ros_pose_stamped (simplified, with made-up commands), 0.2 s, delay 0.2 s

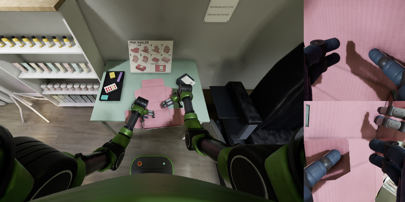R 546 -111 81, -20 69 -70, -39 60 70, 40, tips 0 -28 146, 12 28 146, -12 28 147. L 471 17 33, 2 -49 -87, -3 87 -49, 40, tips 0 29 146, 12 -28 146, -12 -28 146. Base. Head 0 60. Camera 97 -2 936, 50 0 -87, 0 -100 0
right_pose: {position: {x: 0.5460, y: -0.1112, z: 0.0808}, orientation: {x: 0.222, y: -0.894, z: -0.389, w: 0.014}}
right_gripper: {position: 0.0396}
right_thumb: {thumb_x: 0.0000, thumb_y: -0.0283, thumb_z: 0.1456}
right_index: {index_x: 0.0115, index_y: 0.0284, index_z: 0.1463}
right_middle: {middle_x: -0.0115, middle_y: 0.0283, middle_z: 0.1470}
left_pose: {position: {x: 0.4711, y: 0.0168, z: 0.0331}, orientation: {x: -0.017, y: 0.967, z: -0.255, w: 0.008}}
left_gripper: {position: 0.0399}
left_thumb: {thumb_x: 0.0000, thumb_y: 0.0292, thumb_z: 0.1457}
left_index: {index_x: 0.0115, index_y: -0.0281, index_z: 0.1465}
left_middle: {middle_x: -0.0115, middle_y: -0.0276, middle_z: 0.1465}
base: {forward: 0.0000, left: 0.0000, turn_left: 0.000}
head: {pan: 0.001, tilt: 1.047}

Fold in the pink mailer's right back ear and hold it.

right_pose: {position: {x: 0.5470, y: -0.0772, z: 0.0517}, orientation: {x: 0.232, y: -0.913, z: -0.334, w: 0.016}}
right_gripper: {position: 0.0391}
right_thumb: {thumb_x: 0.0000, thumb_y: -0.0281, thumb_z: 0.1455}
right_index: {index_x: 0.0115, index_y: 0.0285, index_z: 0.1463}
right_middle: {middle_x: -0.0115, middle_y: 0.0288, middle_z: 0.1472}
left_pose: {position: {x: 0.4687, y: 0.0188, z: 0.0229}, orientation: {x: -0.018, y: 0.966, z: -0.259, w: 0.005}}
left_gripper: {position: 0.0646}
left_thumb: {thumb_x: 0.0000, thumb_y: 0.0536, thumb_z: 0.1476}
left_index: {index_x: 0.0115, index_y: -0.0290, index_z: 0.1470}
left_middle: {middle_x: -0.0115, middle_y: -0.0279, middle_z: 0.1465}
base: {forward: 0.0001, left: 0.0000, turn_left: 0.000}
